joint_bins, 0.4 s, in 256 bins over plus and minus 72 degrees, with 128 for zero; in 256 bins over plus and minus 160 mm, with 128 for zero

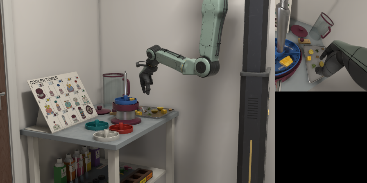R joints 23 -1 106 -19 -74 26, 504 -238 162, -5 -4 -100, 64 -77 -1, 21, tips 20 29 148, 20 84 150, 8 53 89, -13 48 79. Torso joints 832. Camera -238 1842 548, 35 -92 -17, -93 -36 -1

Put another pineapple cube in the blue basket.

146 128 121 140 145 82 46 128 128 128 128 128 128 128 128 128 128 128 128 128
